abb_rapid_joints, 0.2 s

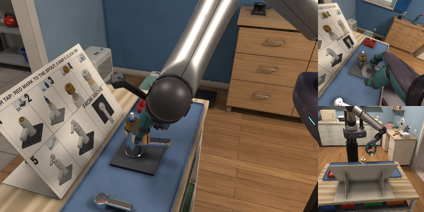R joints 6 59 51 92 100 -91 1, 562 103 177, 39 -8 -92, -20 -98 0, 41, tips 15 17 124, 24 73 125, 6 73 125, -10 42 56, -22 42 51. Torso joints 817. Base. Camera 477 631 614, 7 -83 -56, -100 -8 0
MoveAbsJ [5.7,58.7,51.3,91.6,99.6,-90.8,1.2], vmax, fine, tool0;
g_MoveTo 41.2;
Set_thumb [15.4,16.9,124.4];
Set_index [24.0,73.5,125.1];
Set_middle [6.2,72.8,125.2];
Set_ring [-9.6,42.0,56.2];
Set_little [-21.8,41.5,51.1];
Set_torso [817.2];
Set_base [0.0,0.0,0.0];

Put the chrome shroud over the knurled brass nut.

MoveAbsJ [12.8,54.4,51.7,91.5,99.1,-88.6,-6.6], vmax, fine, tool0;
g_MoveTo 26.6;
Set_thumb [17.0,39.1,120.2];
Set_index [22.7,62.6,123.1];
Set_middle [5.4,62.0,122.1];
Set_ring [-9.7,42.2,56.0];
Set_little [-21.5,41.6,50.9];
Set_base [0.0,-0.1,0.0];
